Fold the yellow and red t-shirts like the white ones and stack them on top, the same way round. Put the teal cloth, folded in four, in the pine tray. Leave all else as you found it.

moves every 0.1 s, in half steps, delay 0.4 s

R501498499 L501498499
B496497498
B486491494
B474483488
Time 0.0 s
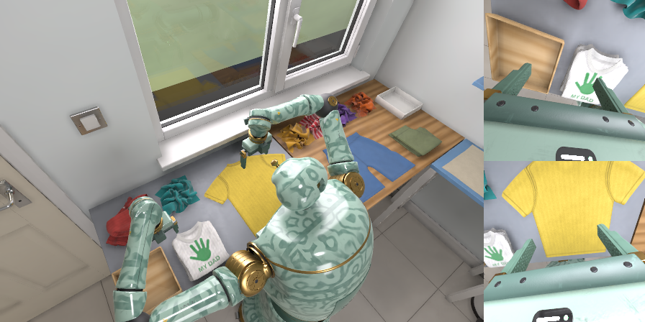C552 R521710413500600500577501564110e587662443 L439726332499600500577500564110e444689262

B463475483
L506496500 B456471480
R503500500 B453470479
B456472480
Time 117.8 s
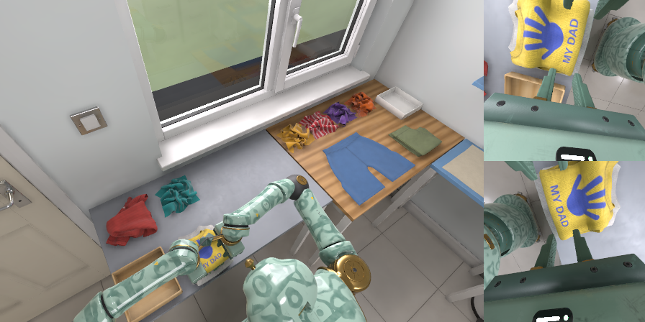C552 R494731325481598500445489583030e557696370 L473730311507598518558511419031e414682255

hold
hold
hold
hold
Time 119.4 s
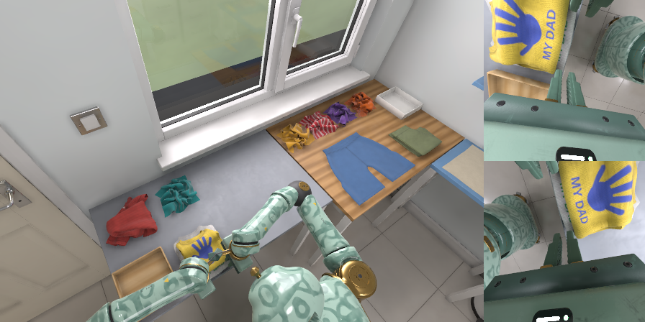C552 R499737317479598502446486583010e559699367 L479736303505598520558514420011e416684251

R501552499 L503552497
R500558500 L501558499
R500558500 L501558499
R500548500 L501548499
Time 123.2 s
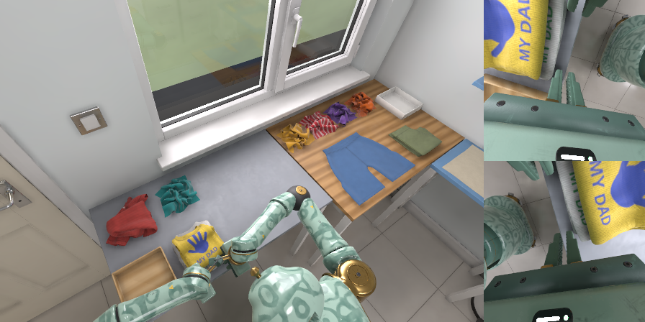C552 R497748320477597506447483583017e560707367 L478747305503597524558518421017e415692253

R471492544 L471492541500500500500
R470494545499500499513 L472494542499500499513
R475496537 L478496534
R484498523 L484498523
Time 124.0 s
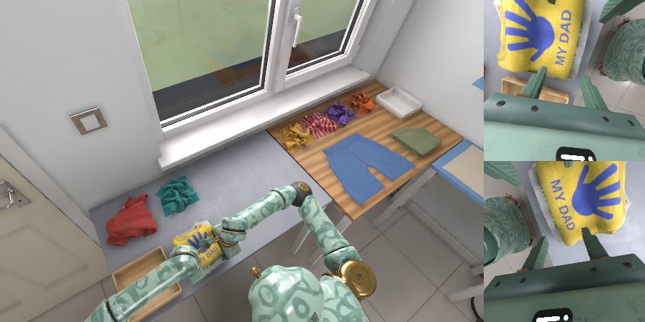C552 R489741331479598504446485583060e560701367 L470740316504597522558515420060e416689253

R501522499 L501522499
R500524500 L501524499
R500522500 L501524499
R501522499 L501522499
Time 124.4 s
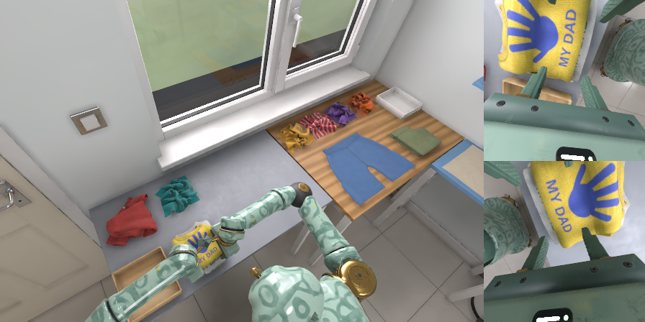C552 R489743332478598505446484583060e560702367 L469742317504597522558516420060e416690253

R501518499 L501518499
R501514499 L500514500
R501508499
hold
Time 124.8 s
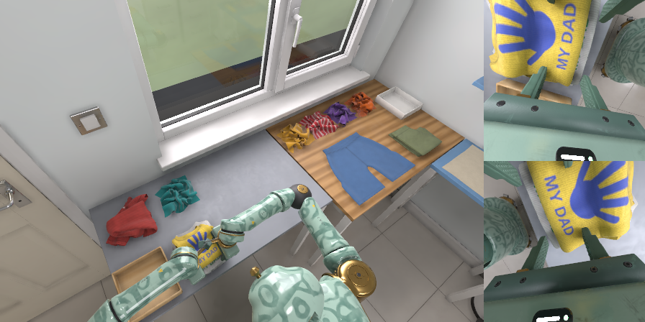C552 R489748332478598505446484583060e561705367 L469747317504597522558516420060e415693253

hold
hold
hold
hold
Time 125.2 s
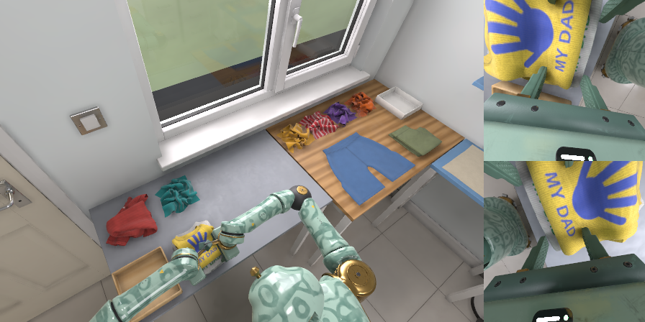C552 R489751332478598505446484583060e561708367 L469750317504597522558516420060e415696253

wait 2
R499500499499500499500 L503502500497502500500
R499502499496498499493 L503504500494502500493
R499502501 L501504501
R497500506499500499490 L497500503499500499493
R496498507501500501500 L496498504501500499500
R495498506503500503493 L495500506504500501492
R496498507503500503500 L496500507504498504500
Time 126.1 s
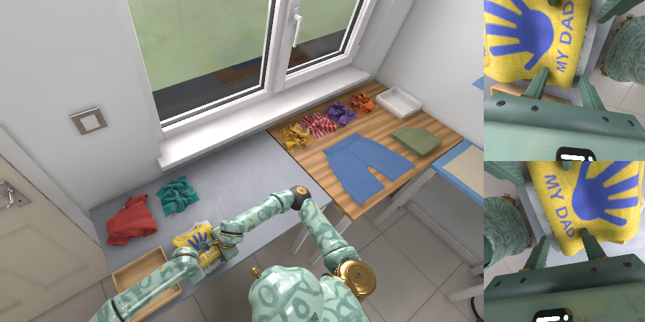C552 R489751332479598503446486583053e561708367 L469750317504598520557514419053e416695254

R497498506504502501490 L497498506503498503490
R497498506506502503490 L496498507503500503490
R496500504504500504495 L495500506504500504496
R495500506504500504500 L496500504
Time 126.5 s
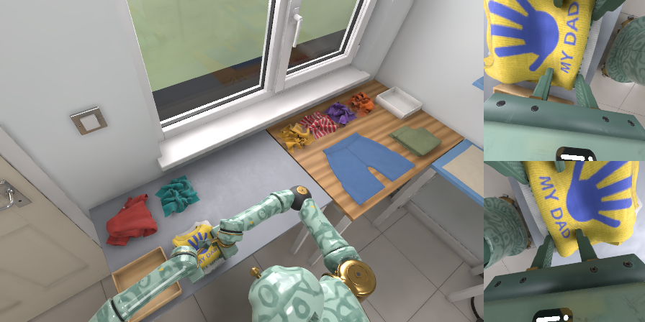C552 R488751333478598504446485583039e561708367 L468750318504598522557516420039e415696254

R496500507504502501494 L497498506504498501493
R497498506 L496498507
R497498506500500500493 L496500504501500501493
R497498506 L496498504
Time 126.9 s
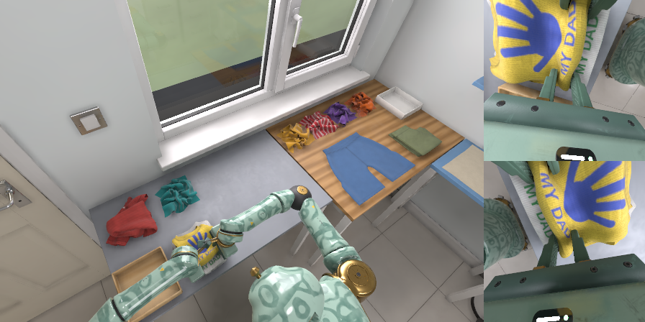C552 R487751335476597507447481582025e561707367 L468750319501597524558519420026e416696255

R497498506500500500493 L496498504
R497498503500500500493
R499502501500500500504
R500502500
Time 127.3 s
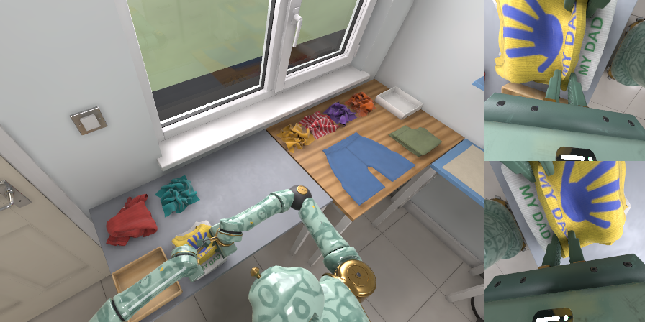C552 R486751336476597508447480582014e561707367 L467750321501597526558521421014e416696255

hold
R500500500500500500497
hold
R500500500
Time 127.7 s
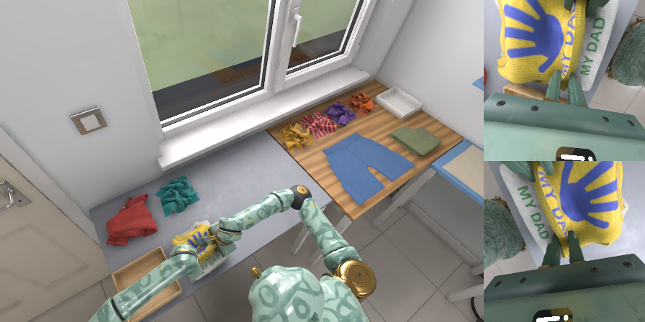C552 R486751337476597508447480582015e561707367 L466750321501597525558520421013e416696255

hold
R500500500500500500493 L500500500500500500493
R500500500500500500493 L500500500500500500493
R501500499500500500495
R501500499500500500495
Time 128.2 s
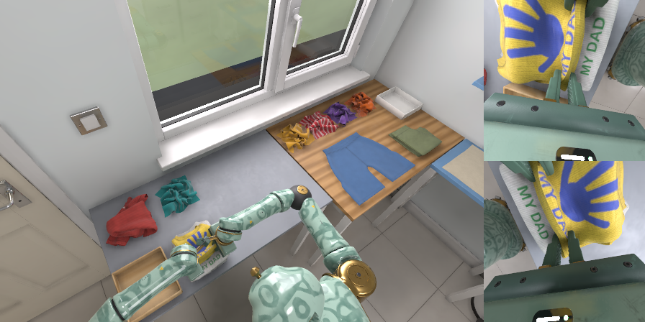C552 R486751337476597508447480583013e561707367 L466750321501597526558521421013e416696255

hold
hold
hold
hold
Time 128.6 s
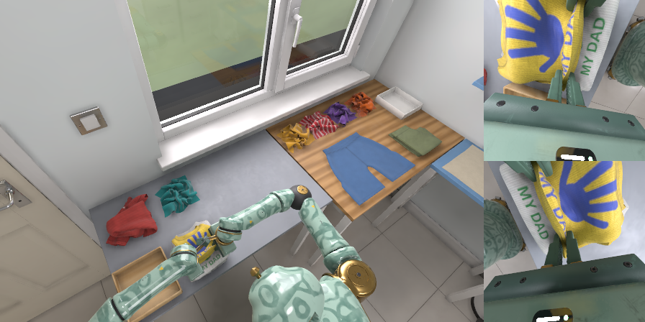C552 R486750336476597508447480583008e561707367 L466750321501597526558521421009e416696255

L501500499
R500496500 L501494499
R500488500503500500500 L500486500501500501500
R500478500504500501500 L499478501
R500470503 L499472501503500503500
R499464504503502503500 L499464504504498501500
R497460506504502504500 L497460506504498501500
R496458504506500503500 L495456506504500504500
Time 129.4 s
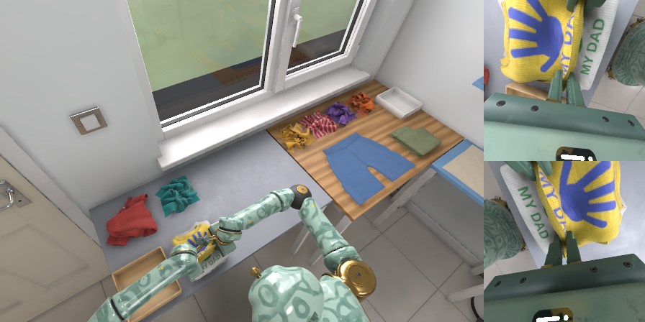C552 R485749337476597509447479582008e561706367 L466748321500597526558521421009e416695255

R495456506506500503500 L495456506504500504500
R493452510506502503500 L493452510504498504500
R494450513504502504500 L492452515506498503500
R491450516506502505500 L490450517507500504500
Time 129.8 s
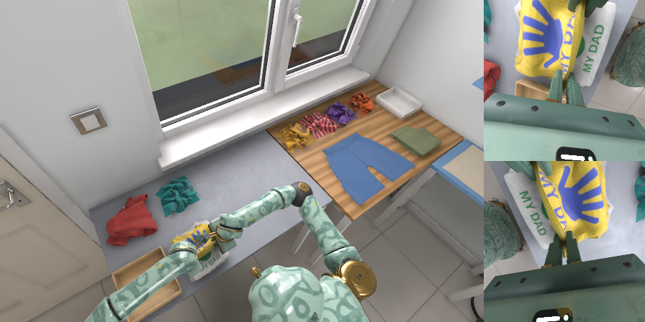C552 R485742338473596511448476582008e561702368 L466740322499596529558524422009e416691254

R488450519507500504500 L488450519506500505500
R487450520507500504500 L487450520506498505500
R487450520507502504500 L485450522507498504500
R487450520507502504500 L487450520507498504500
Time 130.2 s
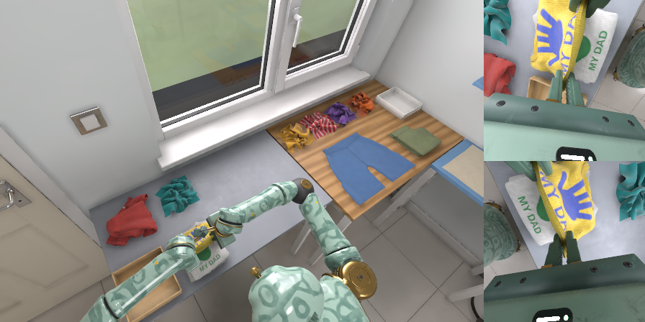C552 R483732340471595515450472582008e560695367 L464731325496595532558528424008e417685254

R485450519507502504500 L487450520506500505500
R488454519506500505500 L488452519506500505500
R488456519504500504500 L487456520506498503500
R488458519504502504500 L488458519506498503500
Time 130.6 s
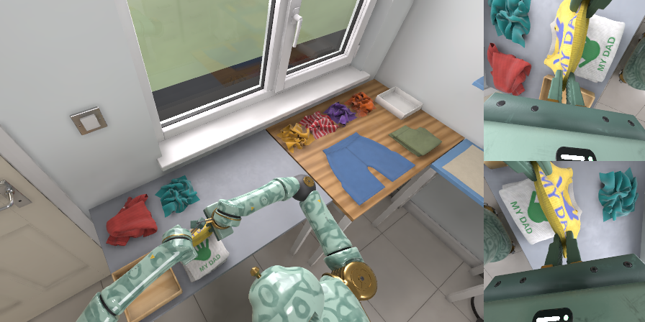C552 R480721345469593520451467581008e560688366 L461720329493593536558533426008e418680254

R488462516506502503500 L488462516504498504500
R489466515506500503500 L489464515504500504500
R491470513504500504500 L491470513504500504500
R493474510 L492476512
